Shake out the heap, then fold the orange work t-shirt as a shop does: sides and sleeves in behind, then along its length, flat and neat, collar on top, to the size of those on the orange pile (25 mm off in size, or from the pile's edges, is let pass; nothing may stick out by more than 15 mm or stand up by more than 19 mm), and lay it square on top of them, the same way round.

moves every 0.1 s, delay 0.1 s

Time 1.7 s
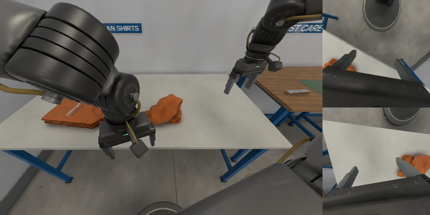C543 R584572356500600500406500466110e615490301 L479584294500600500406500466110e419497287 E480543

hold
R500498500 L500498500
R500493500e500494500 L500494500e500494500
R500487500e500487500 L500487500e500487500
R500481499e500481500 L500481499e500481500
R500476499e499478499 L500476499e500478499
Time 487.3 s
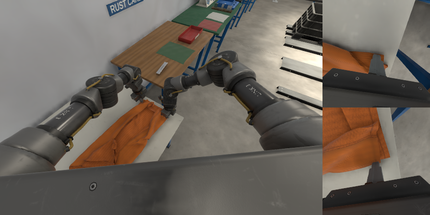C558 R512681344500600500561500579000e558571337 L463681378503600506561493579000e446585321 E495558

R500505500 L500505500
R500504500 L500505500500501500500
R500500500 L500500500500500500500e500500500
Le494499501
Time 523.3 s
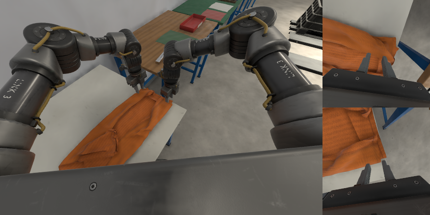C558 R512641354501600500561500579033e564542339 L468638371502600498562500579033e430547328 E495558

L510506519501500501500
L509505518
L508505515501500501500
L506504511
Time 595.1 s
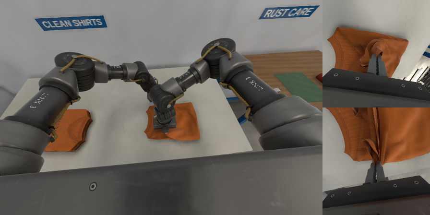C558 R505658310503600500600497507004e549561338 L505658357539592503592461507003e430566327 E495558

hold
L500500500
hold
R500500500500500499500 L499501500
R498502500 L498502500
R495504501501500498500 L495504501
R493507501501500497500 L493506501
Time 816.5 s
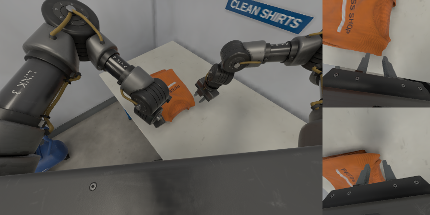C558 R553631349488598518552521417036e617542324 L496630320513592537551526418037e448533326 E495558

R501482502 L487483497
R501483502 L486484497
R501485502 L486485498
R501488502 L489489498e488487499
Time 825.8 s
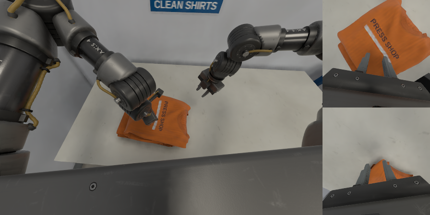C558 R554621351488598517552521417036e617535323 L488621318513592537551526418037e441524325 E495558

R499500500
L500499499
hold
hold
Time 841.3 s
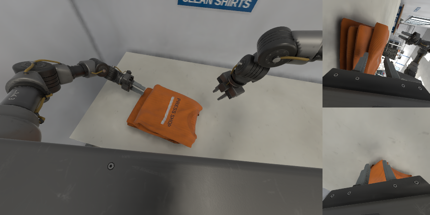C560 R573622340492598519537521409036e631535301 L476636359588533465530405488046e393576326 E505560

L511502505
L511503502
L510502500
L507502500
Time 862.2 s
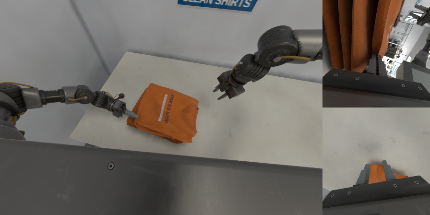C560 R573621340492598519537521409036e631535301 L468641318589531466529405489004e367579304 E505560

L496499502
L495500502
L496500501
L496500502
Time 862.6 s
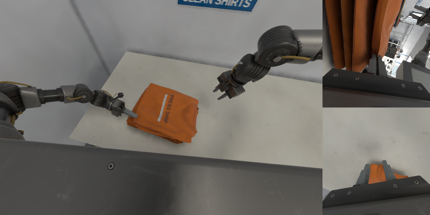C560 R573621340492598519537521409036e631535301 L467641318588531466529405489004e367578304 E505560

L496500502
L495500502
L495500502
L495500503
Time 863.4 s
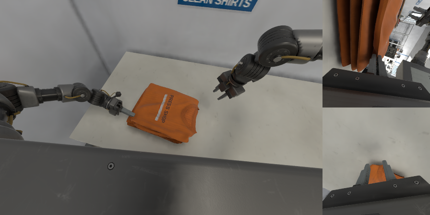C560 R573621340492598519537521409036e631535301 L463641320588531466529405489004e366577303 E505560

L494500503
L495500503
L496500502
L496500501
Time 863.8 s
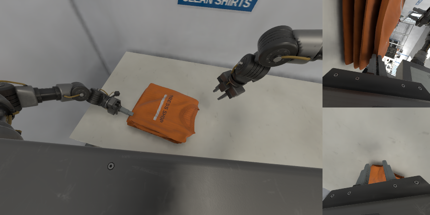C560 R573621340492598519537521409036e631535301 L461641321588531466529405489004e366576303 E505560

L497499501
hold
hold
hold
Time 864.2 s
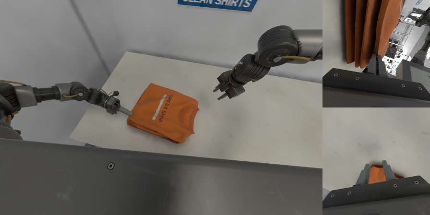C560 R573621340492598519537521409036e631535301 L460641322588531466529405489004e365576303 E505560

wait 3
L499501500
hold
L498502501
L498502501501501499500
hold
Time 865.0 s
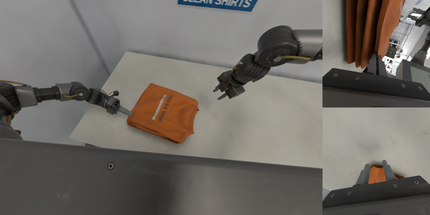C560 R573621340492598519537521409036e631535301 L460642322588531465529405488004e366576303 E505560

L499501500
hold
L499500500
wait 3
L500499500500500500503
L501498499500500500509
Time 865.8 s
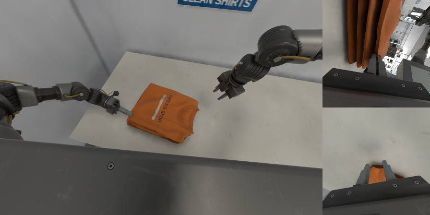C560 R573621340492598519537521409036e631535301 L460642322588531465528405488004e366576303 E505560

L502497499
L502496499500499500512
L502495500
L501495500499500501509
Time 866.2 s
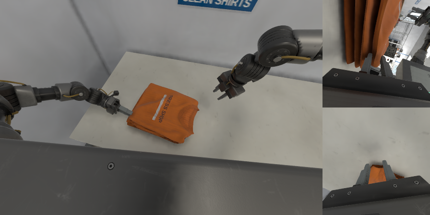C560 R573621340492598519537521409036e631535301 L460640322589531466529405488025e365576302 E505560

L501495500
L500496500499500500504
L496497501
L492498502500500500503
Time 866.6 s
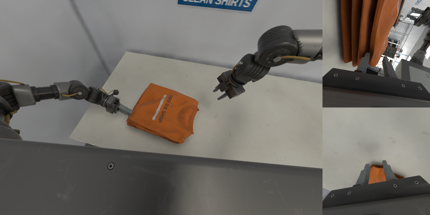C560 R573621340492598519537521409036e631535301 L460639322589531465529405489038e365575302 E505560

L489498503
L489498504
L489497506
L490497508500500500503
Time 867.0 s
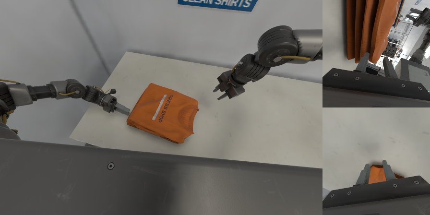C560 R573621340492598519537521409036e631535301 L456638324588531465529405489041e364573302 E505560

L492496510
L494496510
L496496509
L497497507
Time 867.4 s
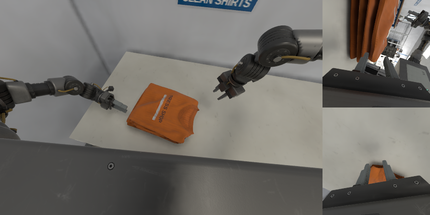C560 R573621340492598519537521409036e631535301 L453636327588531465529405489044e364572303 E505560

hold
hold
hold
L502499503
L503499507
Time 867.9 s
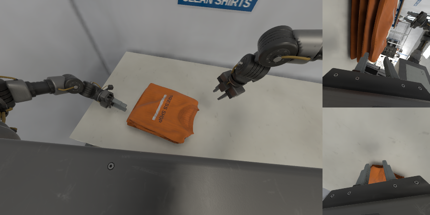C560 R573621340492598519537521409036e631535301 L452636328588531465529405489044e364572304 E505560

L504499513
L506499517
L508498521
L509498523
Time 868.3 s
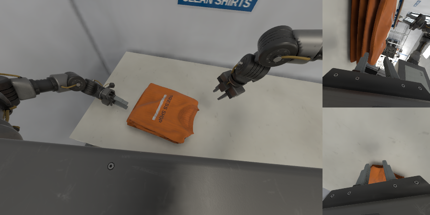C560 R573621340492598519537521409036e631535301 L454635334588531465529405489044e368572308 E505560

L509498524
L509499524
L509499524
L509499523501500500500
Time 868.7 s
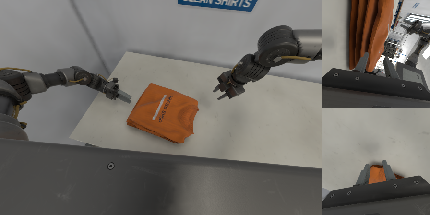C560 R573621340492598519537521409036e631535301 L458635344588531465529405489044e375573315 E505560

L510499524
L510500525
L511500525
L511500525500499500503
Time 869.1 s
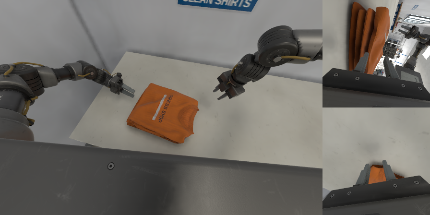C560 R573621340492598519537521409036e631535301 L462634354588531465529405488044e384573321 E505560

L511500525
L511501525
L512501522
L513502519
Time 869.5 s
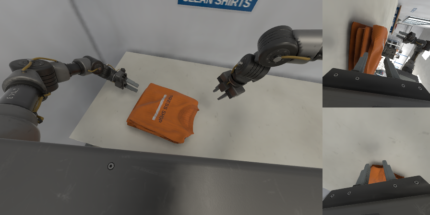C560 R573621340492598519537521409036e631535301 L466635364589531466529405489047e395574328 E505560

L513503514
L513504509
L512504505
L510503503
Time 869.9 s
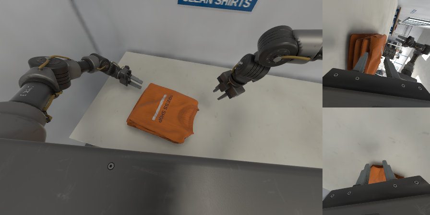C560 R573621340492598519537521409036e631535301 L472636370589531466529405489047e403575330 E505560

L506501501
hold
L500500500
hold
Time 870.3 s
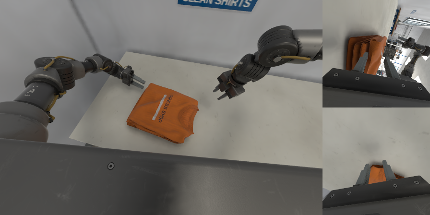C560 R573621340492598519537521409036e631535301 L474637370589531466529405489047e404576331 E505560

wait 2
L501500500
L501500501
L502500502
L503500502
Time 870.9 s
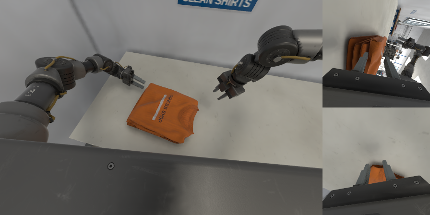C560 R573621340492598519537521409036e631535301 L474637371589531466529405489047e405576331 E505560

L504501503
L504501503
L505501503500501500500
L505501503
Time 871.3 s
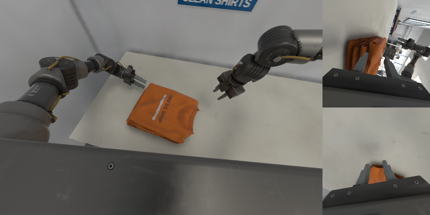C560 R573621340492598519537521409036e631535301 L476637372589531465529405489047e408576332 E505560

L505500503
L505501502
L505501501
L505501500
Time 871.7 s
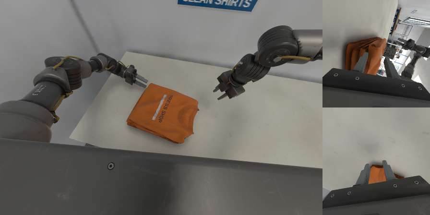C560 R573621340492598519537521409036e631535301 L478637373588531465529405488047e411577333 E505560

L505500500
L505500499
L505500498
L505500498
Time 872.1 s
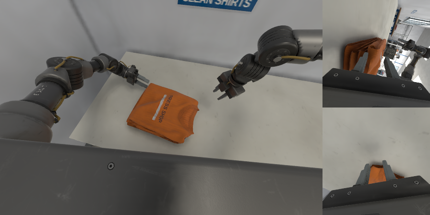C560 R573621340492598519537521409036e631535301 L480638372588531465529405488047e411577333 E505560

L505500498
L505500498
L505500498
L505500499
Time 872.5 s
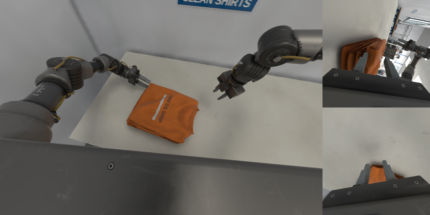C560 R573621340492598519537521409036e631535301 L482638372588531465529405488047e411577333 E505560

L505500498
L506500498
L506500498
L506500498
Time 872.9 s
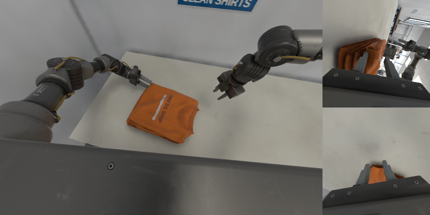C560 R573621340492598519537521409036e631535301 L485638371588531465529405488047e412578333 E505560

L504500498
L503500498
L502500499
hold
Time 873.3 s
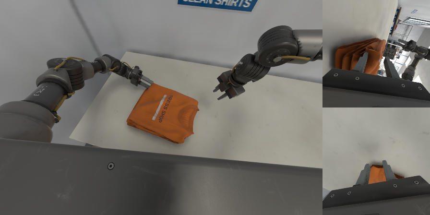C560 R573621340492598519537521409036e631535301 L486638370588531465529405488047e412578333 E505560

hold
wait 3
L500501499500500500495
L501502499500500500490
L501503499
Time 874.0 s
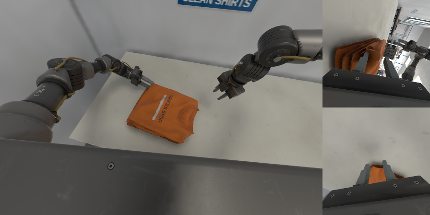C560 R573621340492598519537521409036e631535301 L486638370588531465529405488037e412578332 E505560

L501502500500500500496
L500502500
L500501500500500500495
L500502500
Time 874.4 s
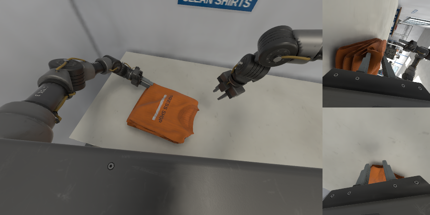C560 R573621340492598519537521409036e631535301 L486639370588531465529405489028e413579332 E505560

L500501500500500500497
L500501500
L500501500500500500496
hold
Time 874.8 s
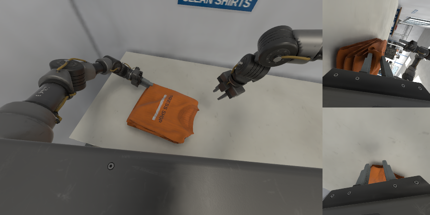C560 R573621340492598519537521409036e631535301 L486640370588531465529405489021e413579332 E505560

L500501500500500500496
L500501500
L500502500500500500496
hold
